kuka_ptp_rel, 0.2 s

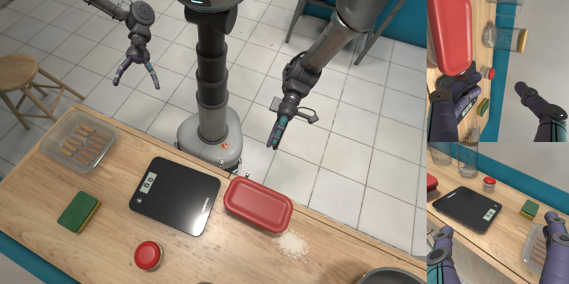R joints 108 24 41 138 -5 76 19, 339 -38 212, 84 40 -36, 51 -81 29, 83, tips 0 -50 96, 8 49 97, -8 49 97. L joints 137 42 -23 132 141 -68 -14, 339 323 198, 93 1 -36, 36 0 93, 32, tips 0 22 96, 8 -21 97, -8 -21 97. Torso joints 388. Camera 601 305 657, -40 -20 -89, -44 90 0

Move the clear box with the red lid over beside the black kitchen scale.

R: PTP_REL {A1 -6.46, A2 -1.66, A3 5.02, A4 -1.15, A5 3.00, A6 11.05, A7 5.83}
L: GRIP(32.0)
